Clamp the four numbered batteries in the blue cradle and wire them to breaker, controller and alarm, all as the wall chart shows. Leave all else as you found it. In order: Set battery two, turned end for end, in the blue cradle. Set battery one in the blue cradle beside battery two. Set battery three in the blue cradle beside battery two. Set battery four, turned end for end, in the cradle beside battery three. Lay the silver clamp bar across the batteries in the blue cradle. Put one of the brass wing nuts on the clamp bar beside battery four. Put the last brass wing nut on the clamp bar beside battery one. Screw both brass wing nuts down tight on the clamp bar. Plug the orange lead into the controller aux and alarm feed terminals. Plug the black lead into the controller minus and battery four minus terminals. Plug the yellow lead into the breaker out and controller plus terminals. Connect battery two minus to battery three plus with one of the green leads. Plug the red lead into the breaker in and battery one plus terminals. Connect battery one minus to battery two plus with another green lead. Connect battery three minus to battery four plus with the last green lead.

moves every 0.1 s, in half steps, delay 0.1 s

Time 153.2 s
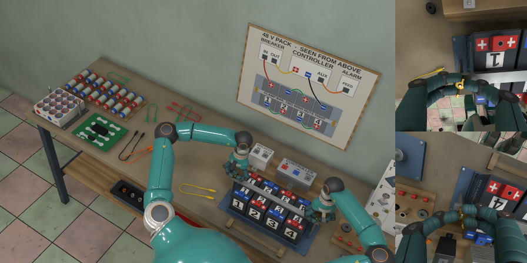C547 R636869474499600502405499530004t500487630i512507630m488509630e655806401 L559868524499600499569500427003t500512629i512494630m488489631e485809529

R506504498498524500500 L502502496500522500500
hold
hold
R504502498t500503498i500496498m500496498 Lt500496498i500502499m500505498
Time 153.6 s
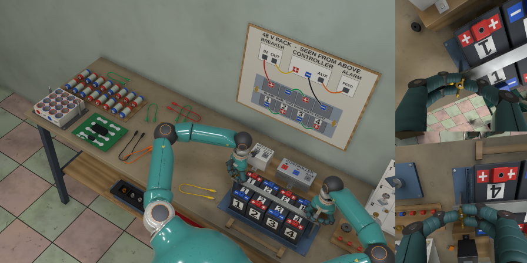C547 R636869474500600501417500556004t500487630i512508630m488509630e655805401 L559868524500600500545500411003t500512629i512494631m488489631e485810529

R504500498t500499500i500499500m500499500 L502500498t500499500i500501500m500501500
Rt500498500i500501500m500501500 L502498498t500502500i500499500m500499500
R502498500t500497500i500503500m500502500 L500498500500500498500t500503500i500497500m500497500
Rt500496500i500504499m500503500 L500496502t500504500i500496500m500496500
R498496502t500493500i500510499m500508500 L498496504t500508499i500488499m500492499
R496494504t500486500i500520499m500519499 L496494504t500515500i500481500m500485500
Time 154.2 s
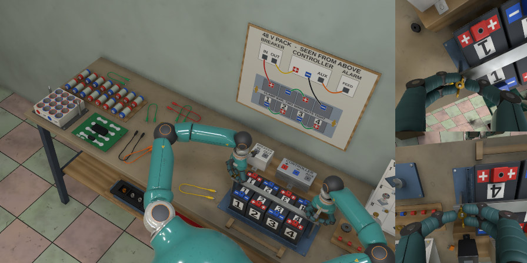C547 R637869474500600501417500556011t500484630i512511631m488512631e655805401 L559867524500600500545500411009t500515629i512491631m488486631e485810529

R494494504t500482504i500526505m500524505 L496494506t500519504i500476505m500479506
R494494504t500482510i500523512m500523512 L496494506t500519511i500477512m500479513
R494494504t500486510 L496494506t500514511m500486510
R494494504i500506507 L496494506i500491507
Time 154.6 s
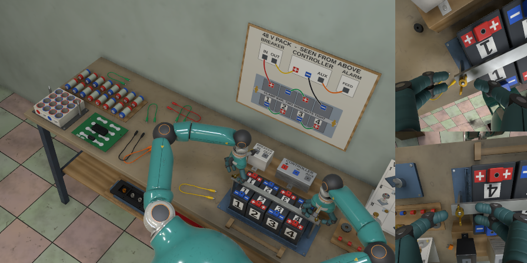C547 R636868474500600500417500556051t500466634i512535636m488534636e655804402 L559866525500600500545500411049t500533634i512468636m488466637e484809529

R494494504t500497503 L496494506i500497502
R494494504 L496496506t500501501
R492496504 L494496508
R492498504 L494498508
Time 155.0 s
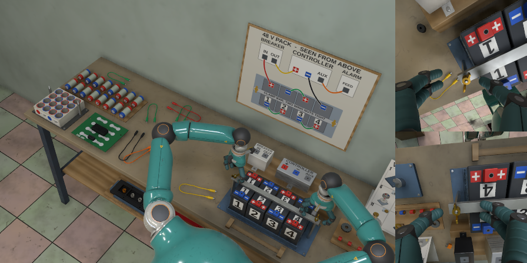C547 R634866475500600500417500556066t500459641i512541643m488541642e654804403 L558865527500600500545500411065t500541641i512459643m488459642e483809529

R488500504500498500500t500499500 L490500508500498502500t500501500
R476500496500488500500 L476502508500488502500
R462500487500478500500 L460502509500480500500
R458500487500472500500 L458500511500476498500e460492495
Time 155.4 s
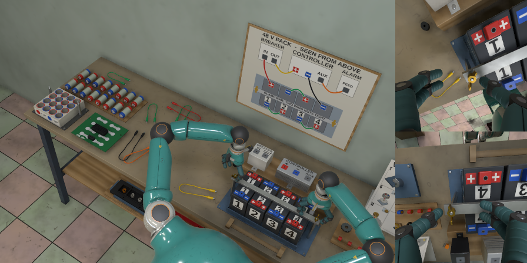C547 R631866476500600500415500553066t500458642i512541643m488541642e654804405 L555865529500600500549500413066t500542642i512459643m488459642e480809529

R462500495500472500500 L466500515500474500500
R472502507500472500500t500501500 L478500520500474500500
R478504516498472500500 L488504526500474500500t500497500
R488500522498472500500t500504500 L500502526500474500500
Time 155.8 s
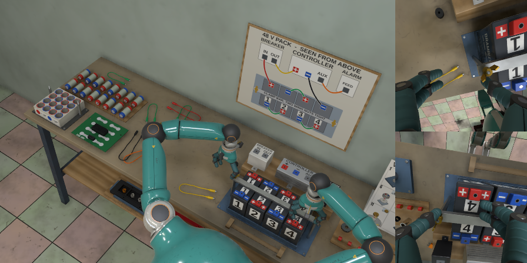C547 R623866474500600501406500534069t500455642i512541643m488541642e653803406 L548864531500600500564500423069t500545642i512459643m488459642e473808528

R502500524500472502500 L512500522500472500500t500496500
R518500520502470502500 L524500510500472500500
R528502509500470500500 L532500497500474500500t500498500
R534502495500472500500e506502482 L530500481500474500500
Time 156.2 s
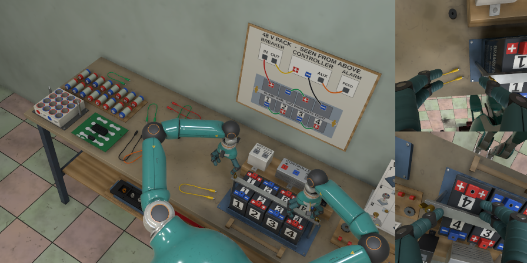C547 R623866478500600500401500513064t500460641i512541643m488541642e653804410 L549865535500600499578499437064t500540642i512459643m488459642e475808528

R536502483500472500500t500497500e507500472 L521500470500472500500t500503500e520490498
R531500469500470500500t500495500 L511500460500474500500
R525500460500472500500t500494500 L501500454500476500500t500507500
R511504452498474500500t500494501 L485502450500476502500t500507500
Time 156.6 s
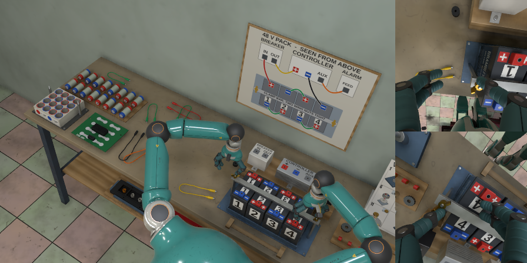C547 R629866476500600501400500491063t500462641i512541643m488541642e654804405 L553864531501600500589499455061t500537641i512459643m488459642e478807528

R497500450498472500500 L471500459500474502500t500504500
R483498460500472500500 L466498477500476500500
R475500472500474500500t500501500 L464500493498476500500t500499500
R474502486498472500500t500504499 L468502505498474500500t500497500
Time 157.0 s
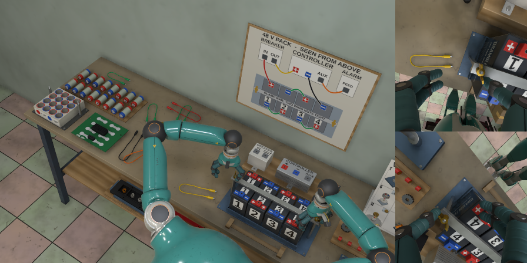C547 R629866466500600500405500470071t500453642i512541643m488541642e656805397 L548864523501600500596499473070t500547641i512459643m488459642e473805527

R474500498498472500500t500505499 L476502514500474502500t500495500
R478500510500472502500t500506499 L488500520500476502500t500494500
R488500520500472502500 L502500524500474500500t500493500
R504500526500472500500t500505500 L516500522500472500500
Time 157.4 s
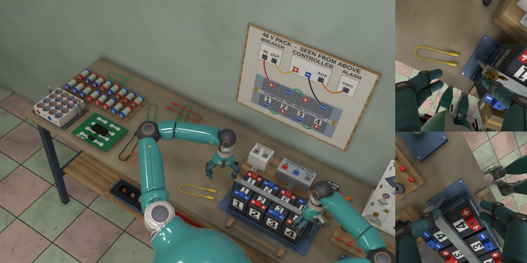C547 R624866465499600500413499451069t500456641i512541643m488541642e656805398 L543865524500600499600500491069t500545641i512459643m488459642e469806526

R516500526500470500500 L526502516500472500500e524494502
R528500517500470500500 L534502501500474500500e532492501
R538502509500472500500t500497501 L536500487502474500500e534488499
R544502497500472500500t500495501 L534500475502474500500t500505501
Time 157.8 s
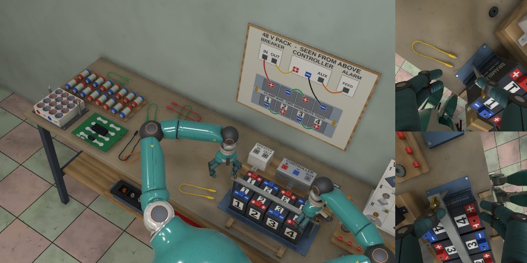C547 R626866469499600499426499433061t500464641i512541643m488541642e656807401 L547865527500600499599500511061t500537641i512459643m488459642e473805527

R548502483500472500500t500491501 L529500461500476500500t500509502
R545506467500474500500t500488501 L523500448498478500500t500513502
R537508457500474500500t500489501 L517500438498480498500t500515502
R525508454498474500500t500491501 L509500432496482498500t500517502
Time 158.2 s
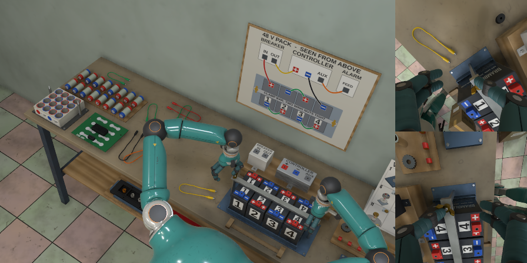C547 R632865468499600500443500418063t500461641i512541643m488541642e657808396 L549865524500600501594500534056t500532640i512459643m488459642e476803526

R506500490502500500500 L506496490502500500500t500517501i500501499 B500500500
R500498506t500502501 L510496498502510500500t500514501
Rt500504500 L512498496t500513500
Rt500505500
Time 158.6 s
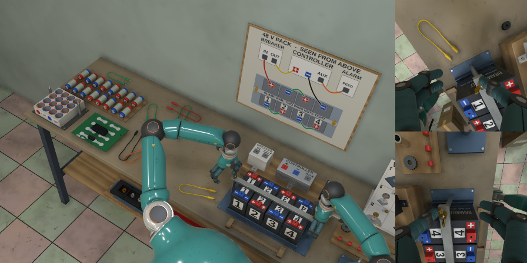C547 R634866465500600501448501415072t500452642i512541643m488541642e657808393 L548864522500600503589498546066t500543642i512460642m488459642e474802526

Rt500505499 Lt500506500
Rt500505500 Li500499501
R502500500 L504502500t500501501
R502500502t500505500 L504502504t500499501
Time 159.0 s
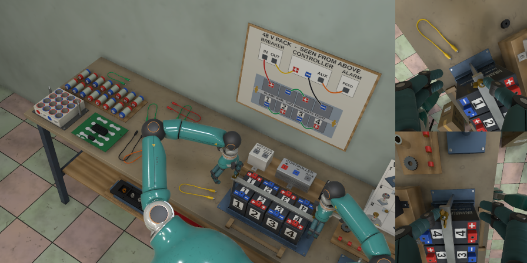C547 R635866465500600501448500415069t500456642i512541643m488541642e657808394 L549864522501600503590498544072t500549641i512460642m488459642e474802526

R504500502 L504502506t500498500
R504498502t500504499 L502504508t500496500
R504498494500494500500 L510504504500496502500t500495500
R506500484500488500500 L520502494500490502500t500495500
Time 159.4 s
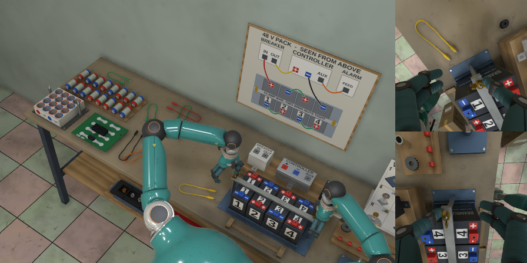C547 R635866466500600501448500415066t500459642i512541643m488541642e657808394 L549864523501600502590499543071t500548642i512459643m488459642e474803526

R504502474500484500500 L526500484500486500500
R499500472500480500500 L524500476500484500500t500498500
R494500476500480500500 L517498470500484500500t500499500
R490500480500482500500 L511500466500484500500
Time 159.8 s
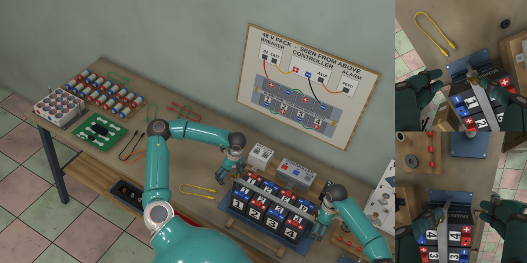C547 R636866462500600501458501409066t500458641i512541643m488541642e657809390 L553865521499600502585499552066t500543642i512459643m488459642e479802526

R484500486498480500500 L501500466500484498500
R482500492498480500500t500502500 L493500468500484500500t500498499
R482500500500480502500 L486498476500484500500
R484500508500480502500 L480500482500484500500
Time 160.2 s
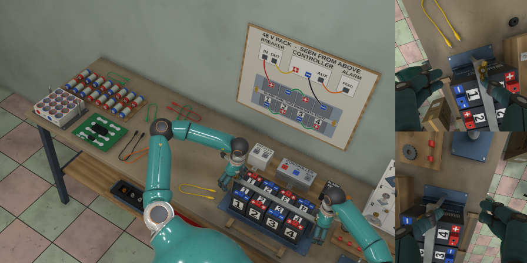C547 R633866458500600500472500404065t500459641i512541643m488541642e658809388 L554865514499600502578499562068t500544642i512459643m488459642e481801526

R488500514500480500500 L476500490500484500500t500497500
R492500520500482500500t500499500 L474500498500484500500t500497500
R498500524500482500500 L478500508500484500500t500497500e476494496
R504500524500480500500t500497501 L484500516500484500500e482494496
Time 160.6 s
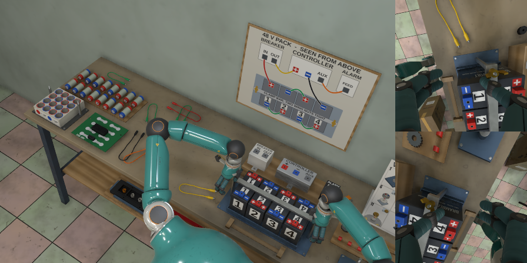C547 R631866461499600500486500401063t500462641i512541643m488541642e658809391 L550865511499600502570499571066t500543641i512459643m488459642e477800525

R512500524500480500500t500496501 L492500520500484500500
R518500522500480500500t500495501 L498502524500482500500
R524502520500480500500t500494501 L508502526500482500500
R530502515502482498500t500494500 L518500524500482500500t500502500
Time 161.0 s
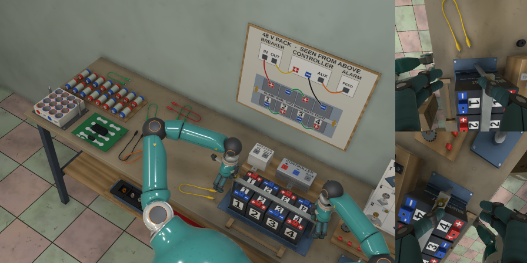C547 R633866465499600500501500400063t500461642i512541643m488541642e657810395 L548864515499600502561499579063t500539641i512459643m488459642e475799525

R534502509502482498500t500495500 L526500518500484502500
R536500501500482500500 L532502511500484500500t500505501
R534500493500482500500 L536502503500484500500t500506501
R530502487500482500500 L538502493500484500500t500507501
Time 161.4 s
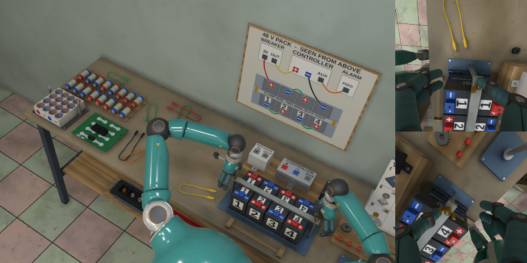C547 R639866468499600500516500401069t500455642i512541643m488541642e658811395 L552864519498600502550499587061t500537641i512459643m488459642e479799525

R526502484500482500500t500502500 L536500481500484500500t500505501
R520500480500482500500t500503500 L530498473500486498500
R512500478500482500500t500505500 L521498470500486498500t500501500
R504500478500482500500 L513498468500486500500t500499500
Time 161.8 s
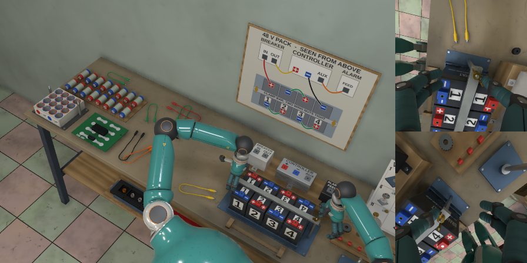C547 R644866465499600500530500405071t500453642i512541643m488541642e658812391 L559865516498600502539499592070t500546642i512459643m488459642e486799525

R498500480500482500500t500506499e498492480 L503500470500484500500t500497499
R492500482500482500500t500506499 L493500472500484500500t500495499e500488494
R486498486500480500500t500506499 L484500478500484500500t500494499e488486494
R482498492500480500500 L480498486500484500500t500494499
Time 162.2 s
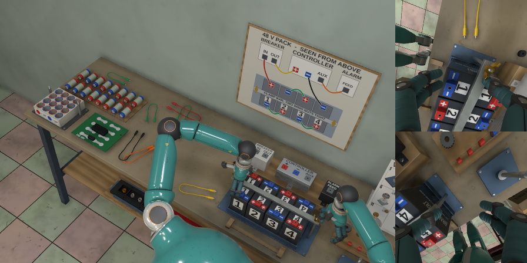C547 R645866460499600500542500409067t500457641i512541643m488541642e658811387 L560865510498600502527499596070t500546642i512459643m488459642e488797524

R482500502500480500500 L478500496500484500500t500494500
R482500510500480500500 L478500504500484500500
R484502514500480500500t500498501 L482500514500482500500
R486500520500480500500t500497501 L486500520500482500500
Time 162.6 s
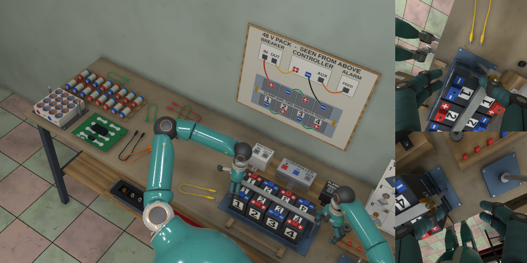C547 R641866460499600500555501417062t500463641i512541643m488541642e658811388 L556864508498600502516499599064t500540641i512459643m488459642e485796523

R490500524500482500500t500495501 L494502526500484500500t500501500
R497500528500482500500 L503502528500484500500t500502500
R505502530500480500500t500494501 L513502528500482500500t500504500
R511502532500480500500t500493501 L520502526500482500500t500505501
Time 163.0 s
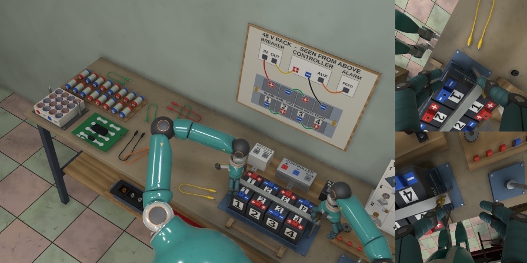C547 R639866465499600500567501426062t500462641i512541643m488541642e658811393 L554864513498600501503499600061t500537641i512459643m488459642e483796524

R519500530500482500500 L528502521500484500500t500506501
R525500528500482500500t500495500 L534502515500484500500t500508501
R528500521500482500500 L538502505500486500500
R530500511502482500500 L540500493500486500500t500504500
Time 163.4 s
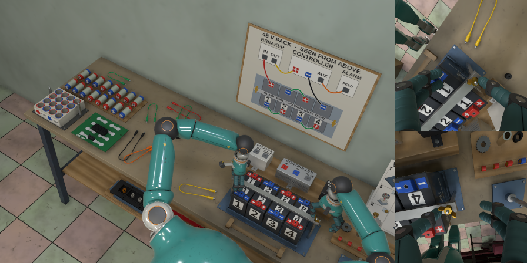C547 R642866471498600499577501437069t500455642i512541643m488541642e658812398 L559865517497600501489499599065t500541642i512459643m488459642e487797524

R530500503502482498500t500501500 L536498483500484498500
R528500497500482498500t500503500 L528498477500484498500t500499500
R524500494500482500500t500505500 L518500476500486500500t500497500
R520502490500482500500t500506500 L510500474500486500500t500495500
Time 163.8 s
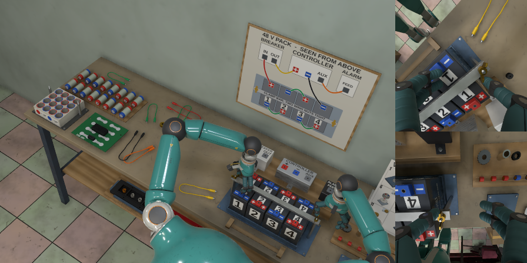C547 R648866472499600499586500449072t500452642i512541643m488541642e658813399 L566865515497600501477499597071t500548642i512459643m488459642e494796523

R516500484500482500500t500507499 L500500476500484500500t500494500
R508500482500482500500t500507499 L490500478500484500500t500493500
R502490484500486500500t500507499e498490486 L488490484500488500500t500493500e492486494
R498476488t500507499 L492474492t500493499e492480490
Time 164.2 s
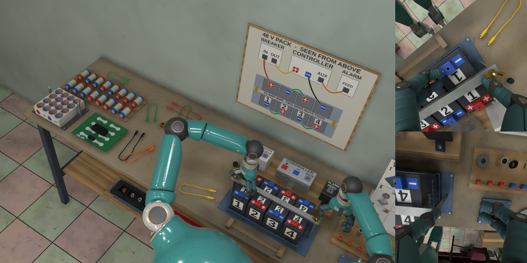C547 R651866470499600500592501461069t500455642i512541643m488541642e659814396 L566865510497600501466498594070t500546642i512459643m488459642e495795522

R478472496 L484472510t500493499
R448484505 L473484539
R430494515t500498501 L463496561500498498500t500501500
R428500521t500497501 L463502569498498496500t500503500
